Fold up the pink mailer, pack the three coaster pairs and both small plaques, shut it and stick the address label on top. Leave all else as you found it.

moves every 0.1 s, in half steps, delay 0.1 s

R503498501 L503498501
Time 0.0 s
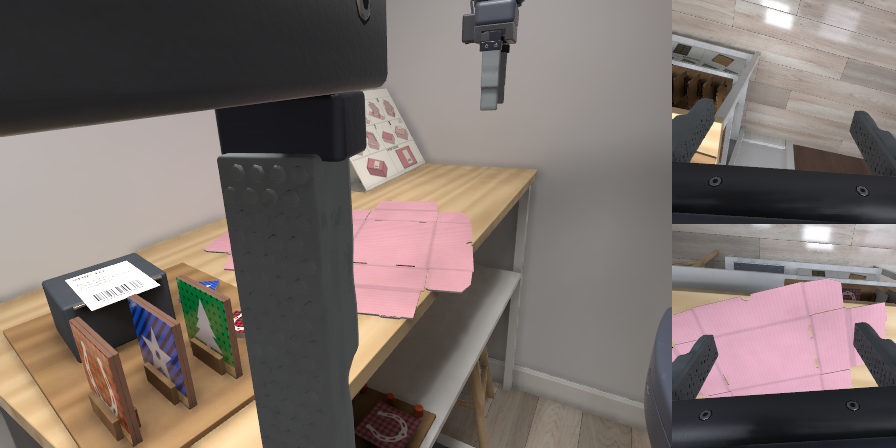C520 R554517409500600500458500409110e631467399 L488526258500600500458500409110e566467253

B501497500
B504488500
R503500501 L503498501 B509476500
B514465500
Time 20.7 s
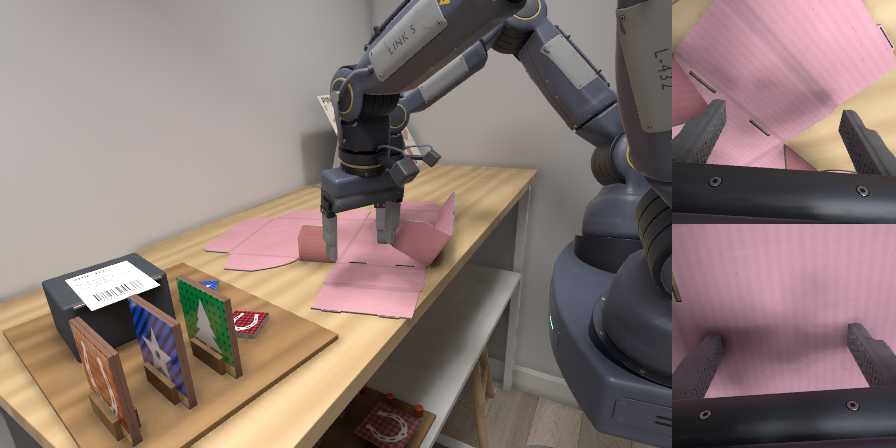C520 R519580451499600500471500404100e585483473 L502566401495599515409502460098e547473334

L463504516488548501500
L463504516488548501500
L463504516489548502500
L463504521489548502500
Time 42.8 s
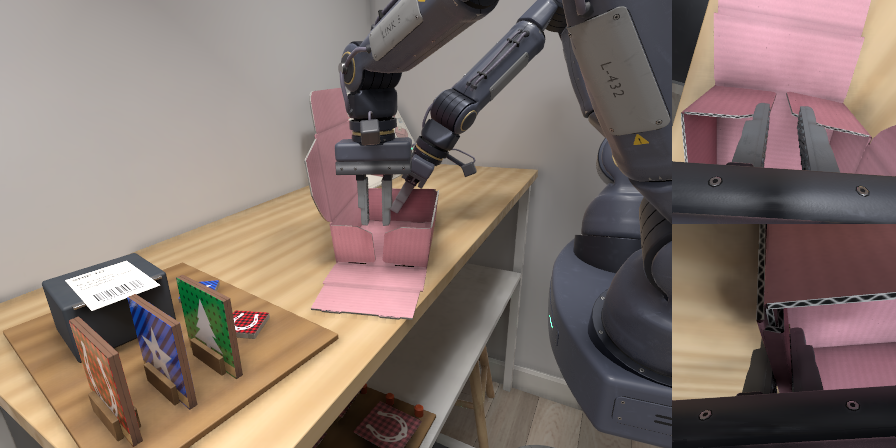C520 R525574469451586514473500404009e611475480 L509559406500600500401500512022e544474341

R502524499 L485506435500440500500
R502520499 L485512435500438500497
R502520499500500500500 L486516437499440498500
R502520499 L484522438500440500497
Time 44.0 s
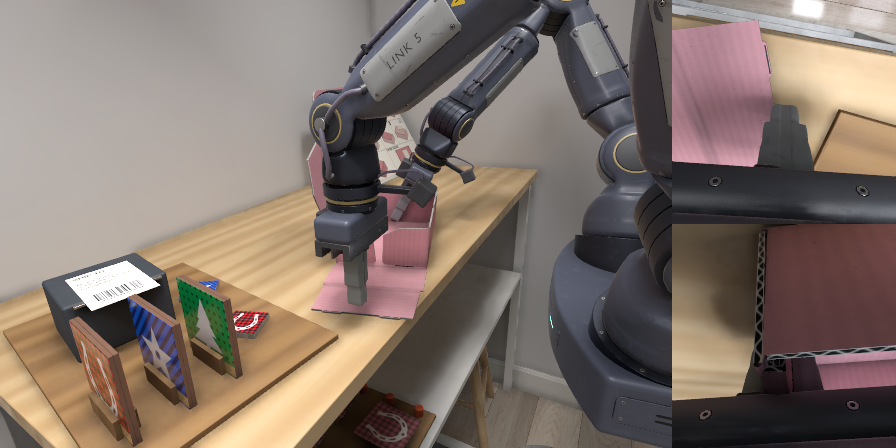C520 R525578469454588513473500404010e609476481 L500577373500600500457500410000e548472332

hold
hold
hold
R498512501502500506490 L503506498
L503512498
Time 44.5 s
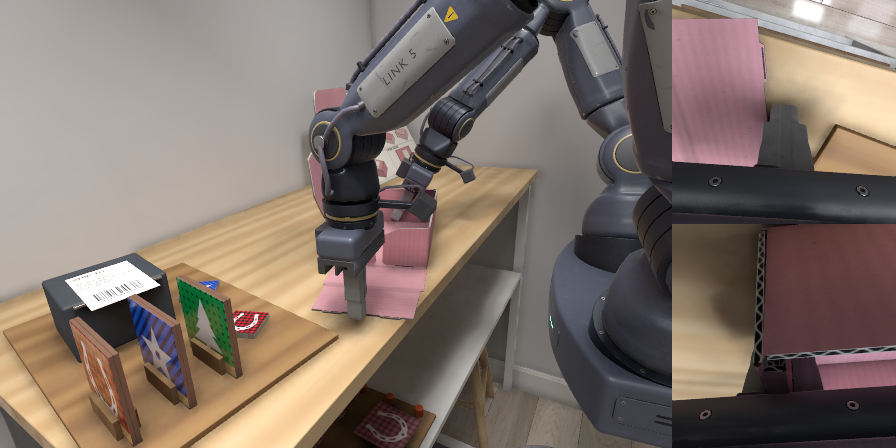C520 R525578469454588513473500404010e609476481 L500578373500600500460500409000e548473332

L505510504
L505504511
L505500511
hold
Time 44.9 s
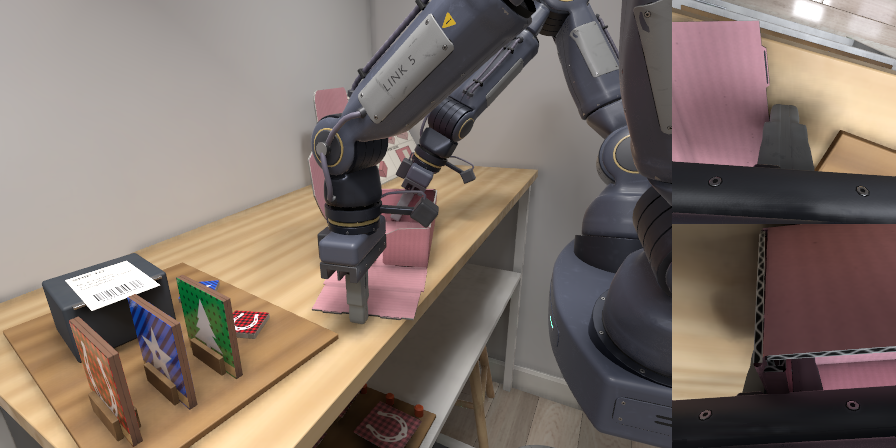C520 R525578469454588514473501404009e609476481 L500580373500600500459500409000e547473333

hold
hold
hold
L502498503507500524500
L501494502514500549500
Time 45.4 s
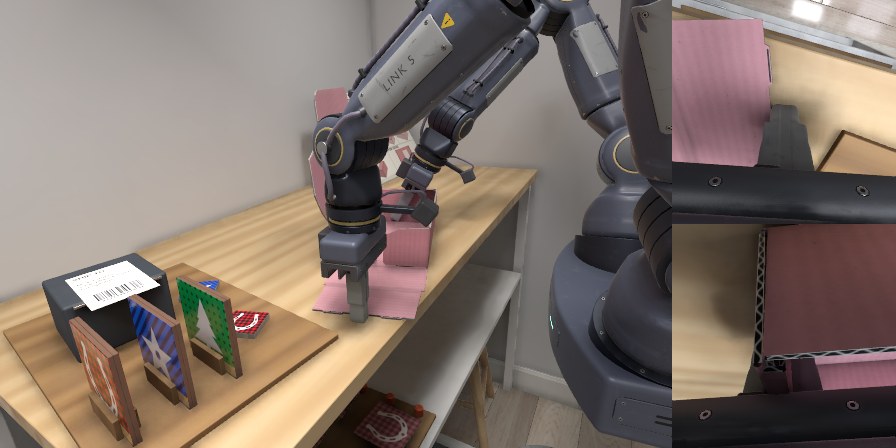C520 R525578469454588513473501404009e609476481 L500580373500600500460500409000e547473333

L499494503517498554500
L499494503516498547500
L502496506521490534500
L506498505540466509500
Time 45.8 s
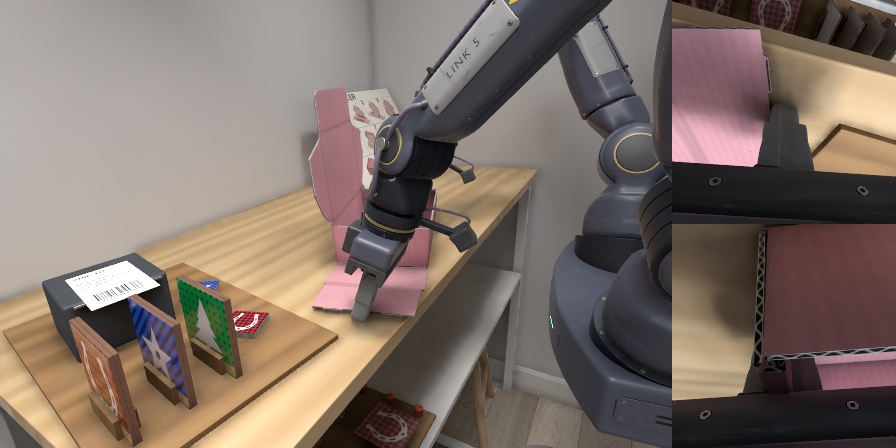C520 R525578469454588513473500404009e609476481 L500579373463592509463494407000e560468329

L511498505557448488500
L508498504551462482500
L506498505537484487500
L505498507528498491500
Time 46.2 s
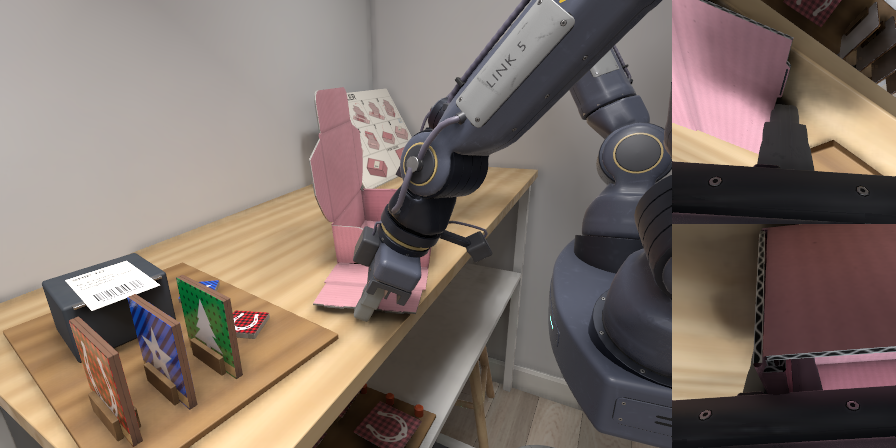C520 R525578469454588513473501404009e609476481 L501579374462588527488524404000e563468325

L505496507526500492500
L503494508528500491500e495512472
L504490509532502490500e495512472
L504484512536502489500
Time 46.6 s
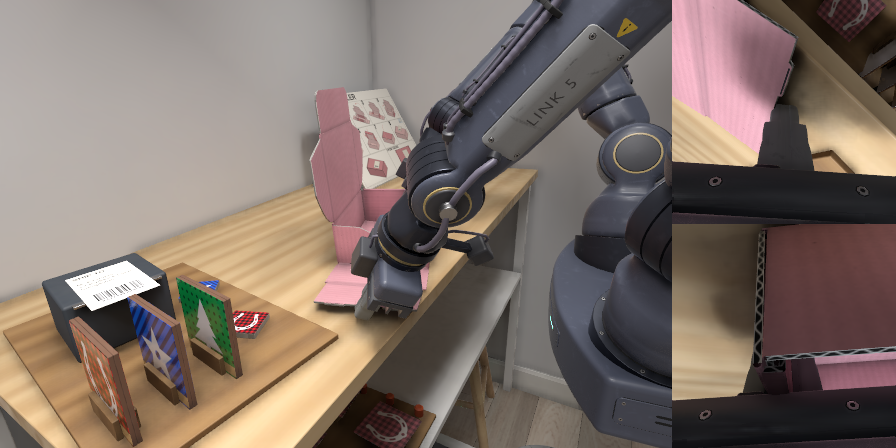C520 R525578469454588513473500404009e609476481 L501578374467583545492545411000e563471318

L506480515539502490500
L505472521539504490500
L505464525533506495500
L505456533522506500500
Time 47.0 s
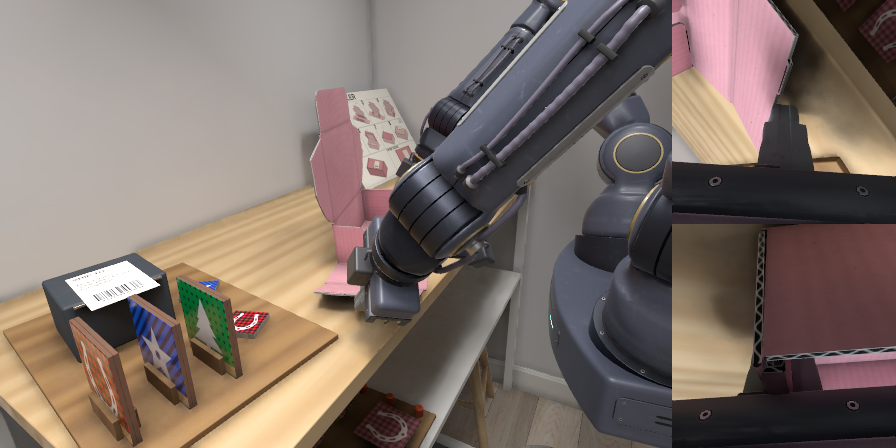C520 R525578469454588513473500404009e609476481 L502575375472572563495564424000e562473313

L504452534506506505500
L506446537492508510500
L509442538479508512500
L514442541469508514500
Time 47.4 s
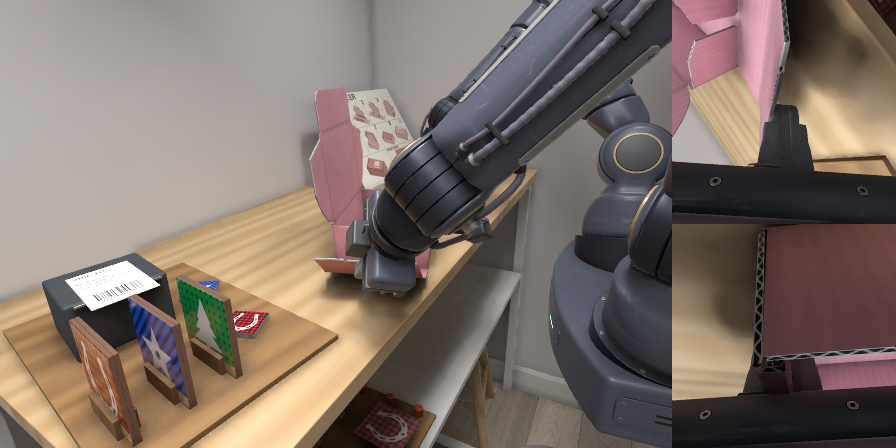C520 R525578469454588513473500404009e609476481 L503564383474569568488567427000e570468319

L512446543461508517530
L512456538459510518500
L509464538461508517540
L508474540471504510540
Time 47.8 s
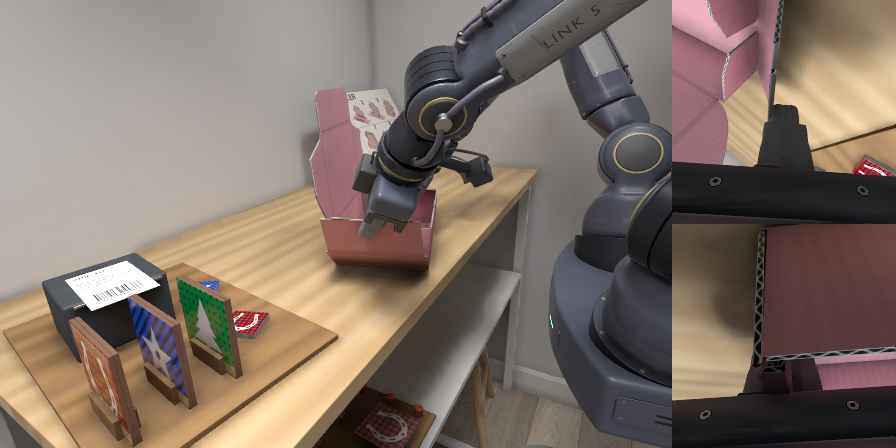C520 R525578469454588513473500404009e609476481 L505554390469580551478546414002e578466322

L510484546480500506540
L512500553487498506533
L515512560490498510500e407528489
L519514570487498513500e395530509
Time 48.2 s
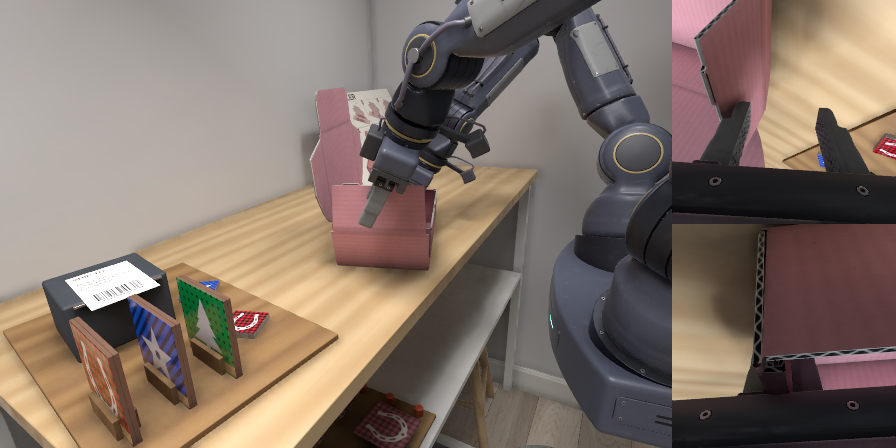C520 R525578469454588513473500404009e609476481 L507551399465586537474529408059e570468320

L517514571487496516500e398528536
L515520557485498513500
L512528543484500509500
L509536530482500505500
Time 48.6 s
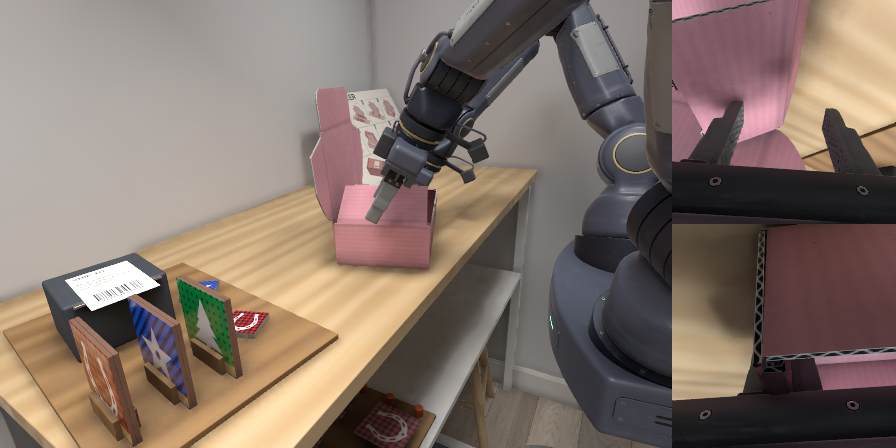C520 R525578469454588513473500404009e609476481 L510555414456585527473516405063e546475328

L506540520482500505500
L503538508482500505500
L501530502483500504500
L502516499
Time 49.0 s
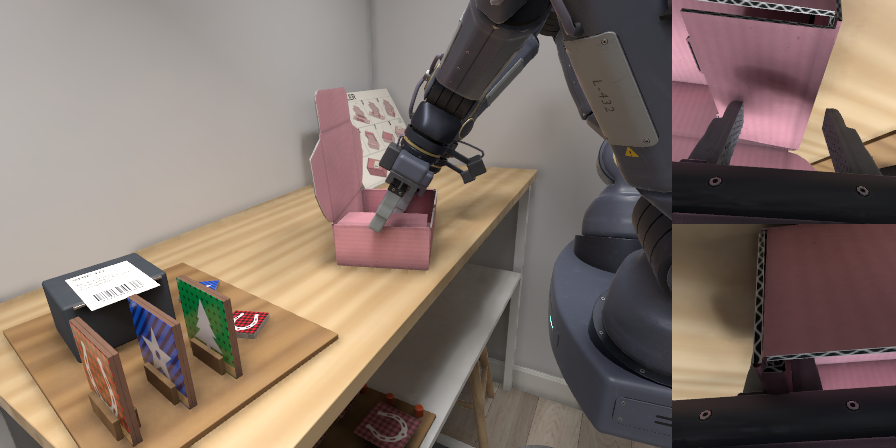C520 R525578469454588513473500404009e609476481 L511563417452586516473502404063e537479339

L501506497
hold
hold
hold
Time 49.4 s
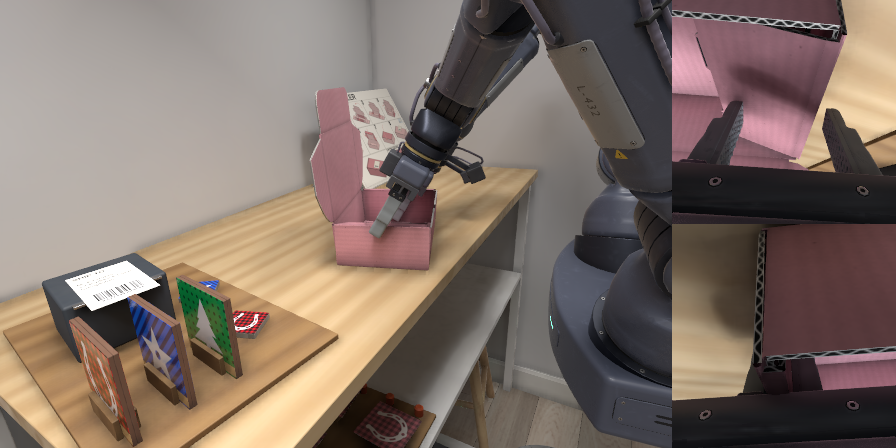C520 R525578469454588513473500404009e609476481 L512564417452587514473500404064e537479339

hold
hold
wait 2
L498506504498500501489
L497514507498500501479
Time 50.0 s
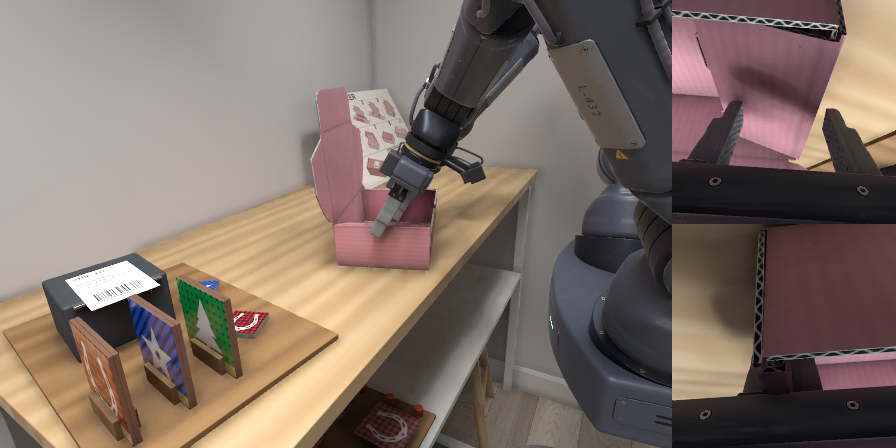C520 R525578469454588513473500404009e609476481 L511564417452587514473500404064e537479339

L497526502500500500500
L497536495500500500472
L498540489
L498534489500500500484
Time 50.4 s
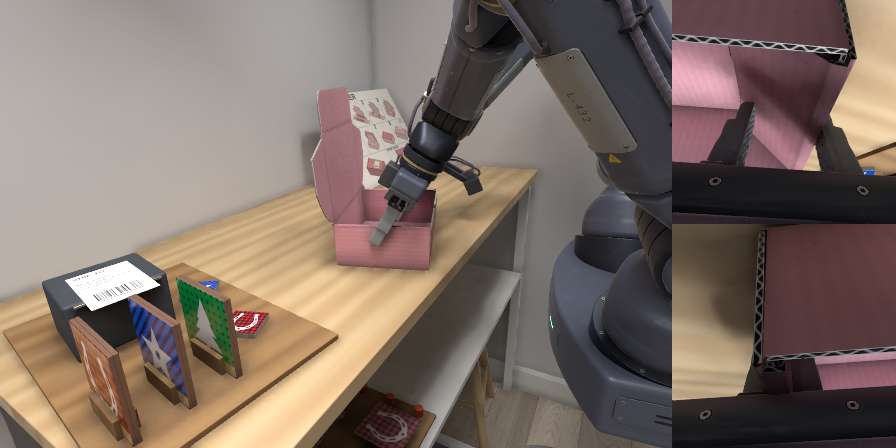C520 R525578469454588513473500404009e609476481 L510570417451586513473499404039e534480341

L501526494
L501520497501502497484
L499506491e494506492
L498502489500502500490
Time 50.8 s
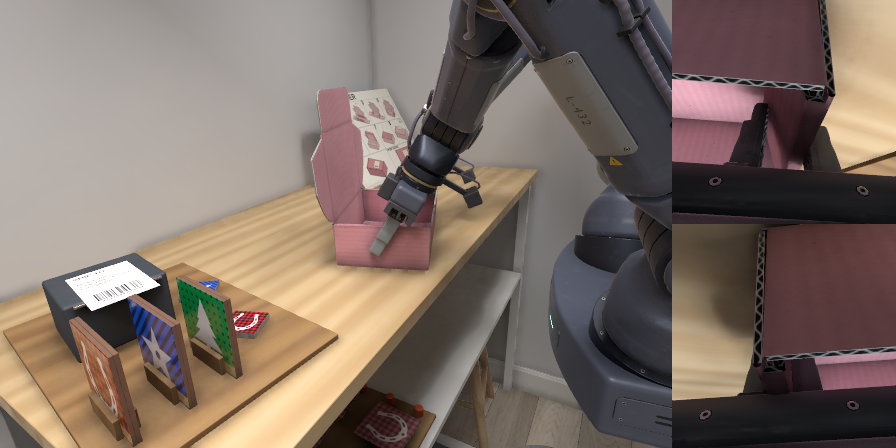C520 R525578469454588513473500404009e609476481 L510573415452586514473501404024e533481341

L499502488496500501490
L499502491496500501490
L500502493496500501490
L499500496494502502491
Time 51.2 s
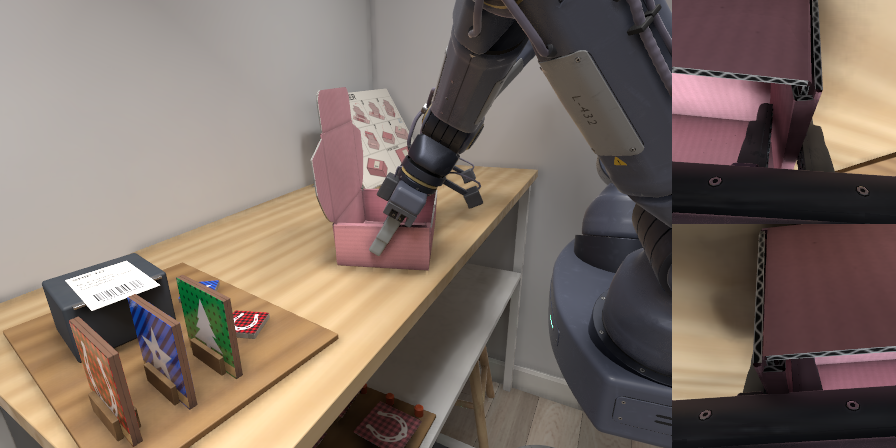C520 R525578469454588513473500404009e609476481 L510572414452586516473503404015e534481338

L499500496493502500492
L501498497496500501493
L501498502498500501495
hold
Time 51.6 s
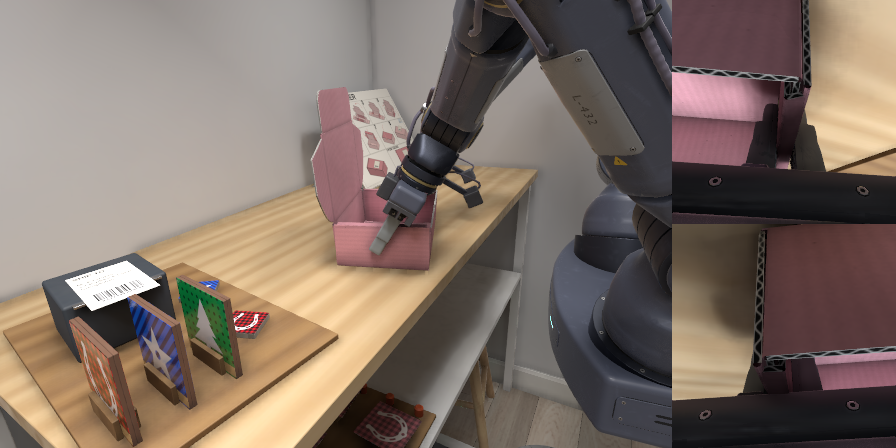C520 R525578469454588513473500404009e609476481 L510572413452587513474500404009e534481339

hold
L502504503500502500509
L502512503
L502518503
L502526503
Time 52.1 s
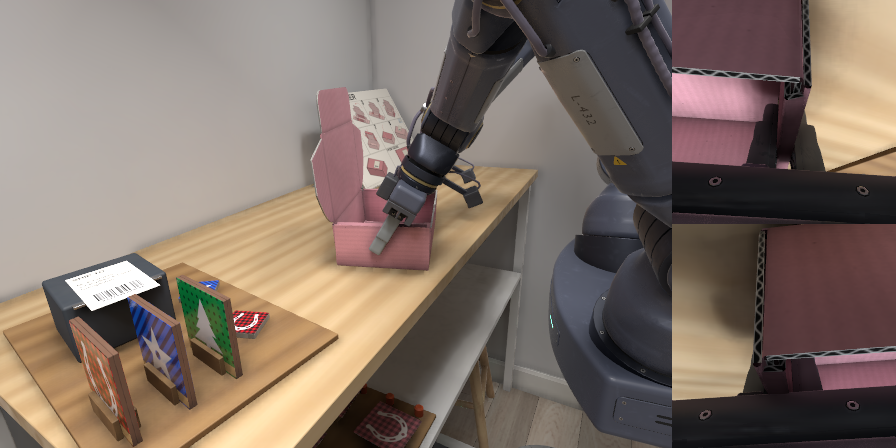C520 R525578469454588513473500404009e608476481 L510572413451586513473499404008e533481339

L502534503
L502528503502502499509
L502528503
L502522503
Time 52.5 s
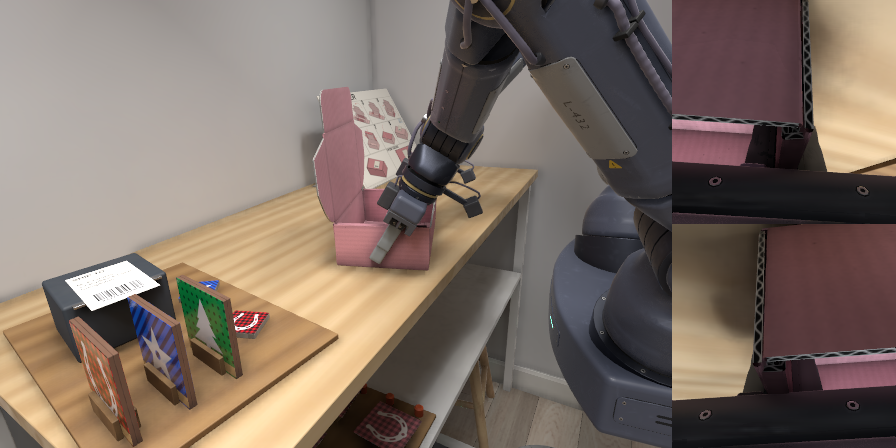C520 R525578469454588513473500404009e609476481 L510577413451586513473499404010e531483341

L502520503
hold
hold
R498504501502502506516 L499508503501502502515
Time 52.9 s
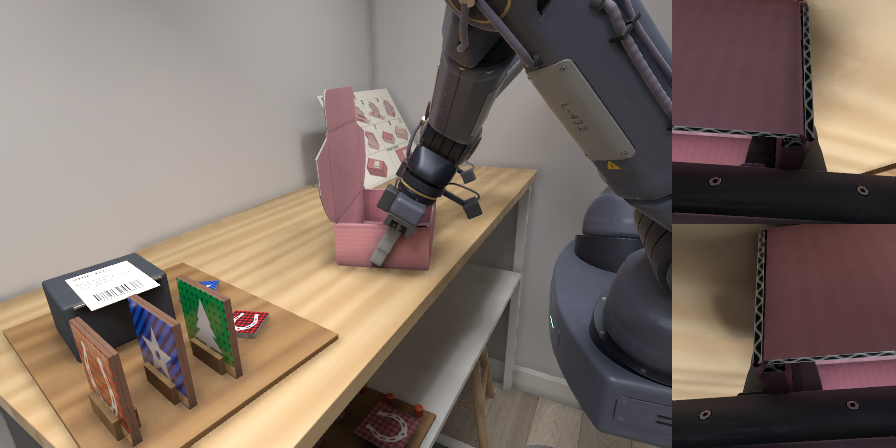C520 R525578469454588513473500404009e609476481 L510577413453587513473499404010e531483341

R498498501 L499502503
L499500503
R498490501 L499494503
R499456503 L499460503
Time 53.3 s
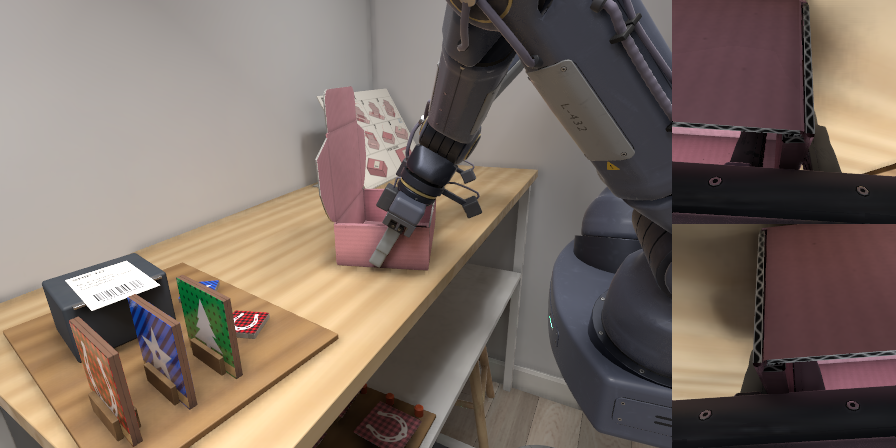C520 R525577469453587513473500404025e609476481 L510577414453587513472500404025e532483341

R499420503 L500422500
R502396499 L502396499e550466463
R502404499 L503406498e542476469
R499442498 L502442499
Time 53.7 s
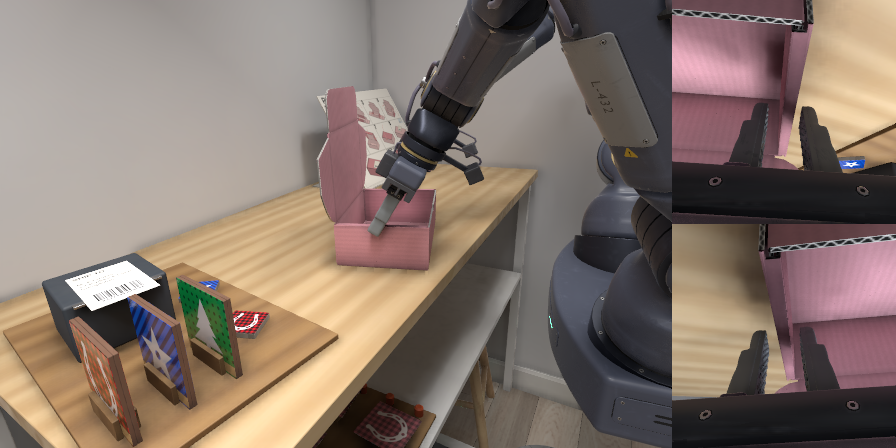C520 R525559469452586514472501404025e621471477 L510559414452587514472500404025e541477334

R499478498
R502498499
hold
hold
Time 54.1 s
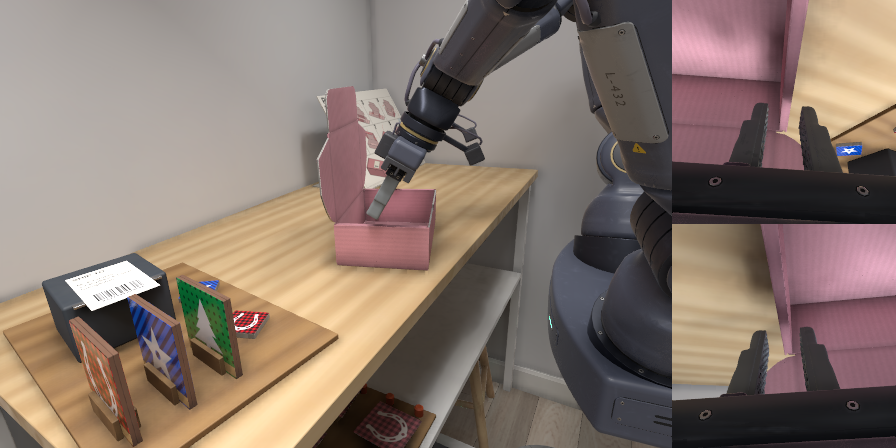C520 R525556469452586514472500404025e622471476 L510556414452587513473500404025e542476333

hold
R501500502
R501502502
hold
R503500501
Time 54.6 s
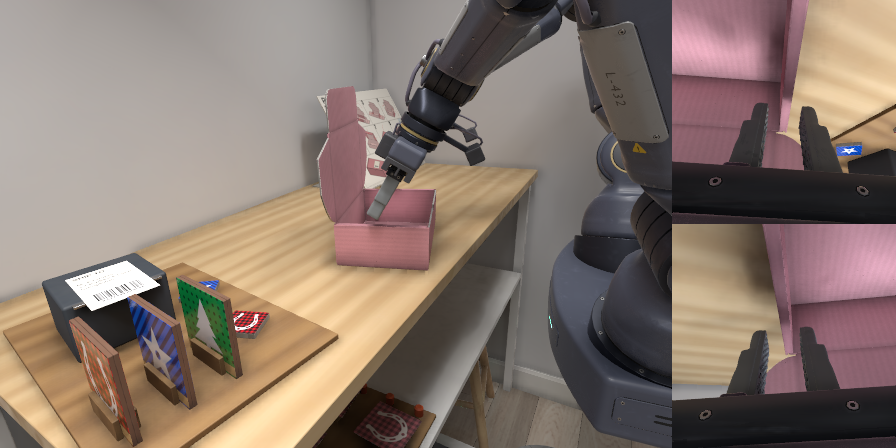C520 R525556469452586514472500404025e622471476 L510556414452587513472500404025e542476334

hold
hold
R508484509499482496540 L496482462
R514470520502466492540 L491466424498504497515
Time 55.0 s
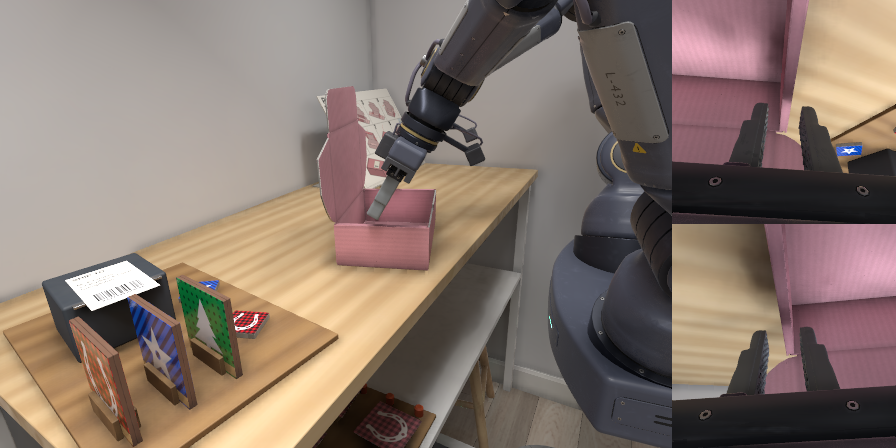C520 R525556469452586514472500404025e622471476 L510556414452587513472500404025e542476334

R519460524503458491540 L486456403495510489500
R517462525503456491540 L479460403490516482500
R515464529503456491527 L465468410488520479500
R512464531505456489500 L451478415487522477500
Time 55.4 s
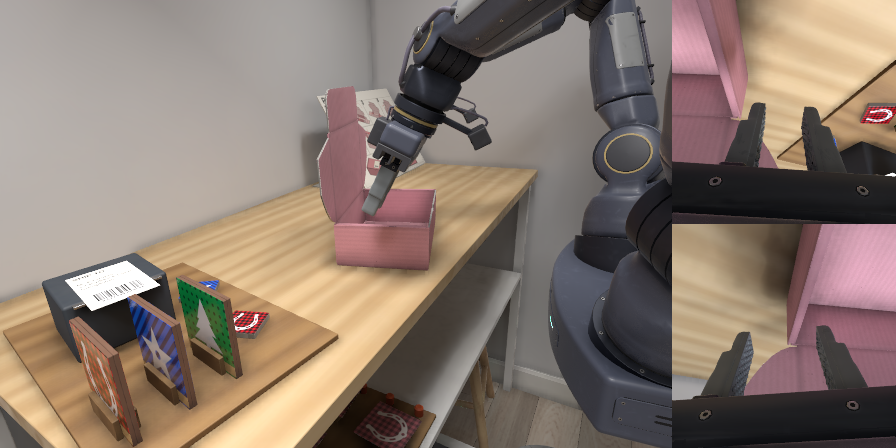C520 R529549475456590501503503400065e629471477 L506548394461591513465498406040e565469320

R510464532505456489500e500512524 L436488420487522477500
R508468533502456489500 L426494427488522479500e443526481
R506470537502456489500 L420500433486522480500
R504470538505456489500 L419502435486520480500
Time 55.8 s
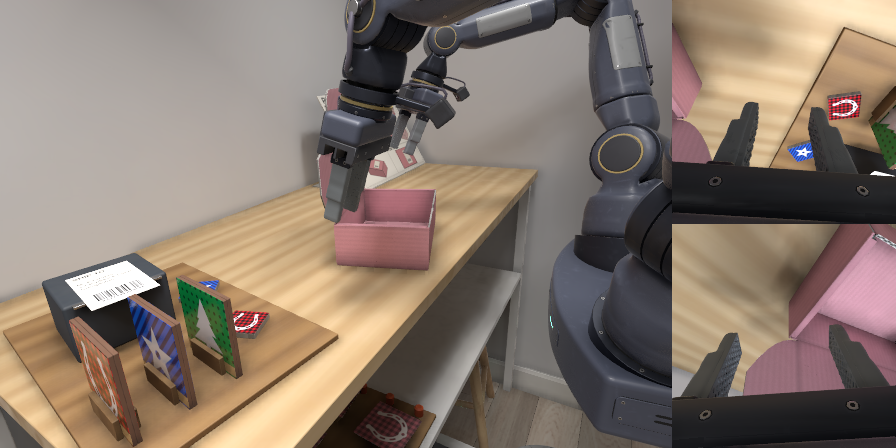C520 R530542482464593491534504406070e628474483 L492546378478597510450498413040e556474317

R504472538505458489500 L420502436486520480500
R503474539503458491500 L420500436486520480500
R500474539503458491500 L421500438488520482500
R500474539503458491500 L420502436490516485500
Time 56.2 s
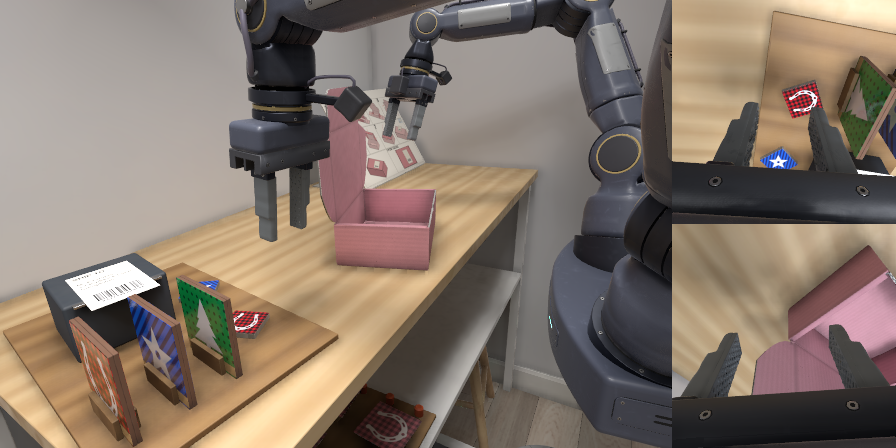C520 R530536490475595483562503421070e622479490 L475546365494600503437499422040e539484316

R500474539505458489500 L420502436494510492500
R500474539505458489500 L426500442e448548506
R501474540503458491500 L454498461e468532503
R502478538503460491500 Le487512502
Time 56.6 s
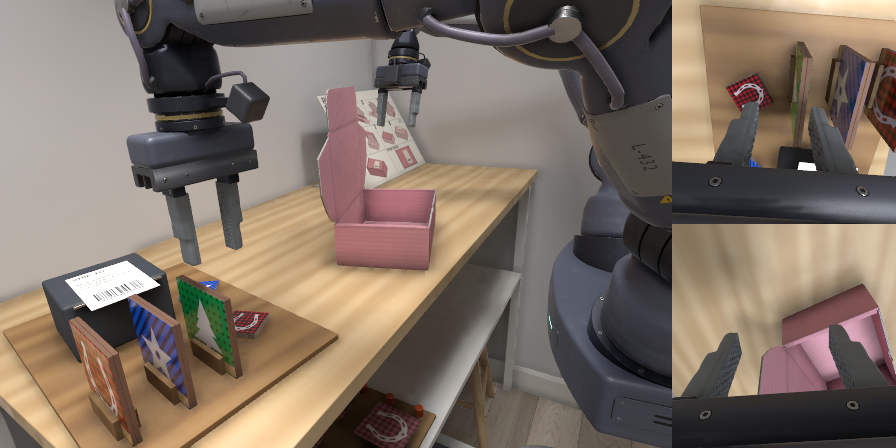C520 R530531497486597481580500441070e615483494 L460546354500600500432500426040e530492317

R503484525503474493500 L502498499498500501500
hold
hold
L502498499
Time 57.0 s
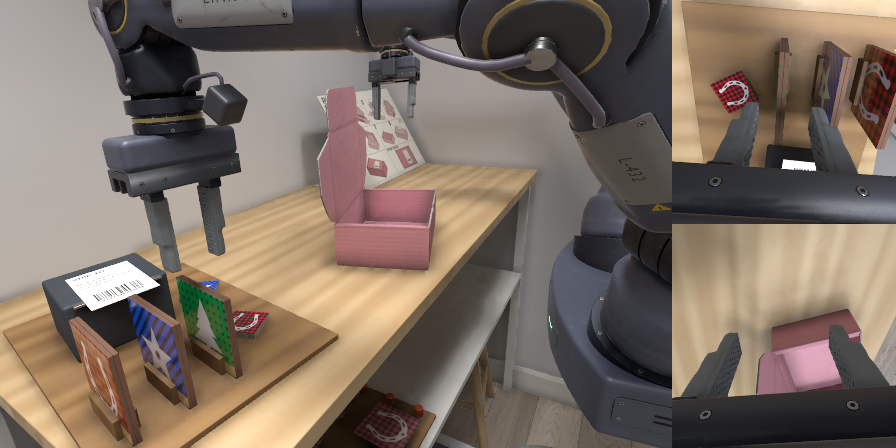C520 R530528503494598480590496457070e607487495 L458547352500600500432500426040e529493317

L502502499
L503524501500498500500
L504550502
L504564502500498500500
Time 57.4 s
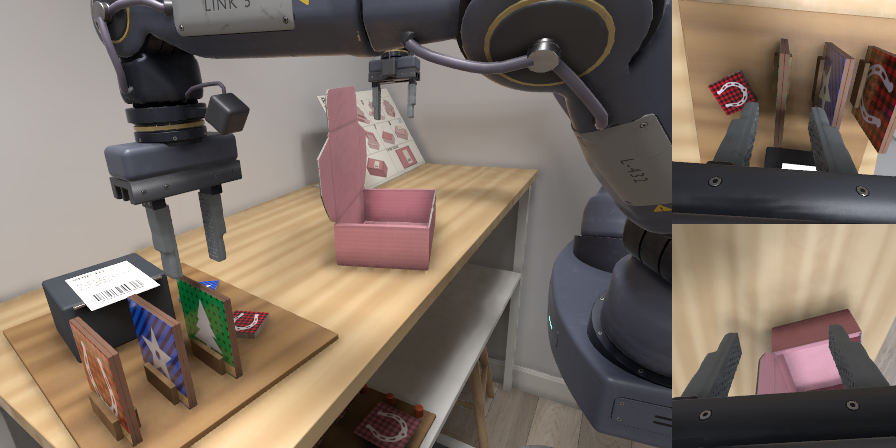C520 R530528503494598480590497457070e607487495 L458550352500600500433500426040e529493317

L504560502500498500500
L504538502
hold
hold
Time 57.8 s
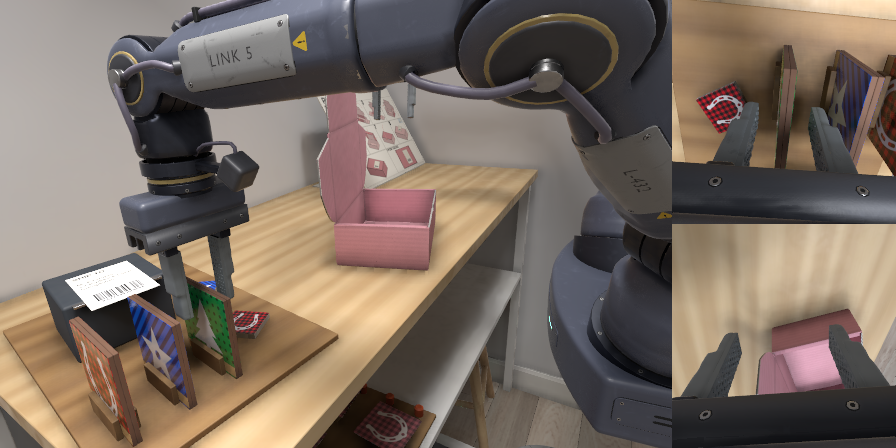C520 R530528503494598480590497457070e608487495 L459560352500600500434500425040e527496315

L502498499501498502460
L502498499
L503498501500500500500
L503498501
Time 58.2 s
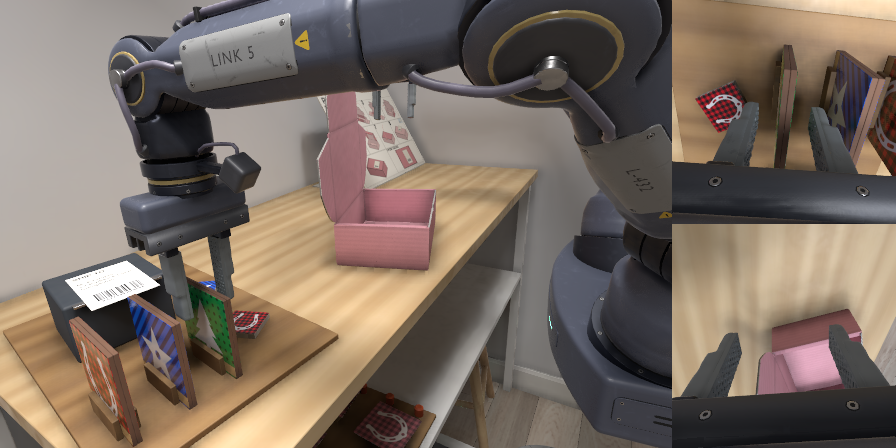C520 R530528503494598480590497457070e608487495 L459560352500600500434500425040e528496315

hold
hold
hold
hold
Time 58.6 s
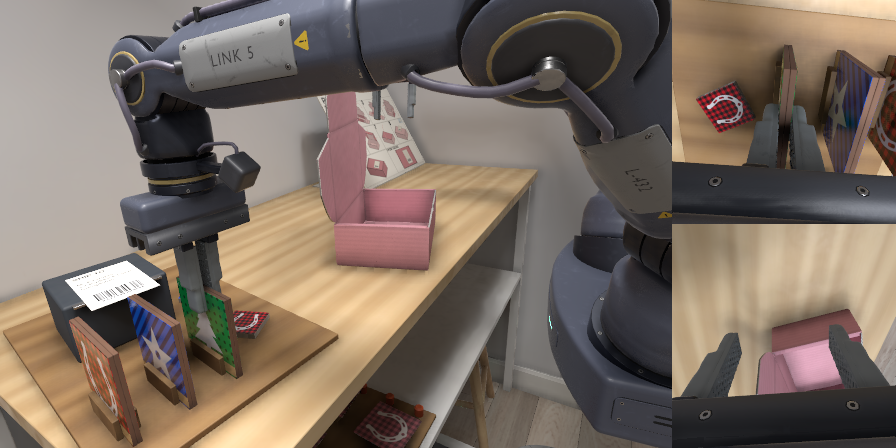C520 R530528503494598480590497457070e608487495 L459560352500600500434500425008e528496315

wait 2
L502452499
L504408502
L518390512
L536404524500500500500e519472514
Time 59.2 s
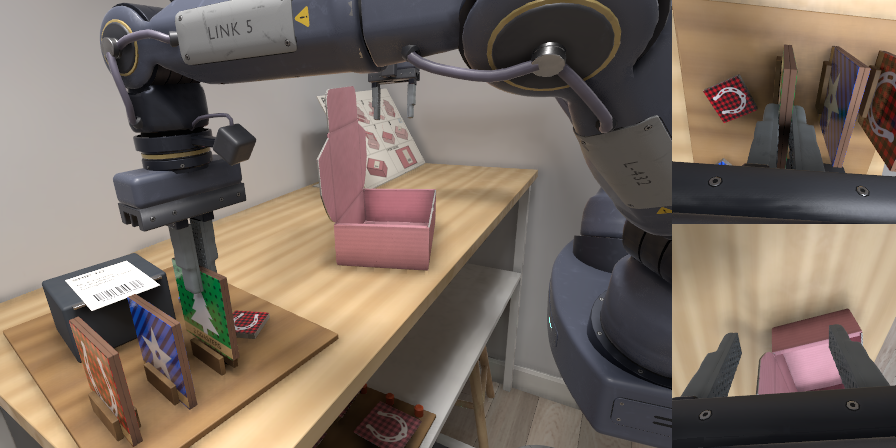C520 R530528503494598480590497457070e608487495 L459548353500600500434500425008e530491318

L560434541503498498500e528470502
L579462555507494495500e538468496
L591486561514490493500
L592496563519488489500
